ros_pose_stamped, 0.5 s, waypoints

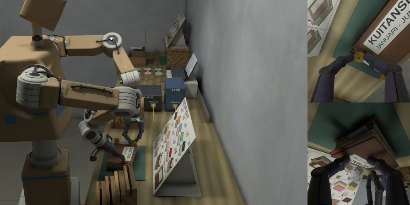R 313 -13 65, 54 36 -76, -55 84 0, 34, tips 0 -26 146, 0 24 146. L 395 106 76, 0 0 -100, -92 -40 0, 17, tips 0 18 145, 0 -16 146. Base. Camera 192 -1340 859, 19 91 -37, 98 -19 2
right_pose: {position: {x: 0.3132, y: -0.0135, z: 0.0647}, orientation: {x: -0.269, y: 0.899, z: 0.100, w: 0.331}}
right_gripper: {position: 0.0336}
right_thumb: {thumb_x: 0.0000, thumb_y: -0.0259, thumb_z: 0.1458}
right_index: {index_x: 0.0000, index_y: 0.0243, index_z: 0.1464}
left_pose: {position: {x: 0.3947, y: 0.1061, z: 0.0758}, orientation: {x: -0.836, y: 0.549, z: 0.002, w: 0.001}}
left_gripper: {position: 0.0172}
left_thumb: {thumb_x: 0.0000, thumb_y: 0.0176, thumb_z: 0.1452}
left_index: {index_x: 0.0000, index_y: -0.0162, index_z: 0.1459}
base: {forward: 0.0000, left: 0.0000, turn_left: 0.000}

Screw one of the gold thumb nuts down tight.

right_pose: {position: {x: 0.3124, y: -0.0148, z: 0.0605}, orientation: {x: -0.270, y: 0.900, z: 0.098, w: 0.327}}
right_gripper: {position: 0.0348}
right_thumb: {thumb_x: 0.0000, thumb_y: -0.0267, thumb_z: 0.1470}
right_index: {index_x: 0.0000, index_y: 0.0251, index_z: 0.1474}
left_pose: {position: {x: 0.3945, y: 0.1061, z: 0.0776}, orientation: {x: -0.879, y: 0.477, z: 0.002, w: 0.000}}
left_gripper: {position: 0.0214}
left_thumb: {thumb_x: 0.0000, thumb_y: 0.0211, thumb_z: 0.1454}
left_index: {index_x: 0.0000, index_y: -0.0195, index_z: 0.1461}
